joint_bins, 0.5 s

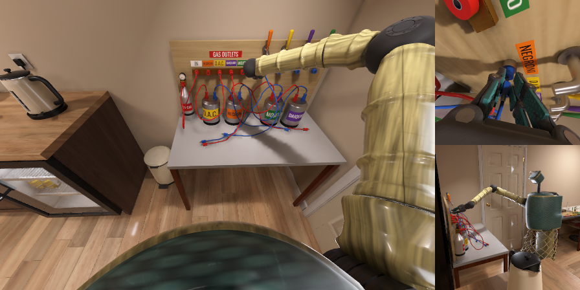R joints 121 32 42 82 46 62 45, 1044 -395 348, 75 -55 -36, -4 -59 81, 19. Torso joints 557. Base. Camera 128 -10 687, 69 -8 -72, -12 -99 0

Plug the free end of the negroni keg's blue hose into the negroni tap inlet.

130 129 128 132 127 130 129 0 128 128 128 128
